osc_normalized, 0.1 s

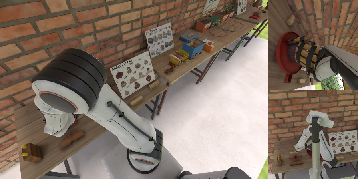R 475 46 197, -10 -70 -71, 91 -34 22, 5, tips 30 47 177, 33 77 177, 9 71 173, -14 61 79, -31 59 72. Base. Camera -2 110 862, 50 -39 -77, -62 -79 0

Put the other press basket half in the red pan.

[0.006, -0.003, -0.009, 0.000, 0.046, 0.002, 1.00, 0.000, 0.000, 0.000, 0.000, 0.000, 0.000, 0.000, 0.000, 0.000, 0.000, 0.000, 0.000, 0.000, 0.000, 0.000, 0.000, 0.000, 0.000]
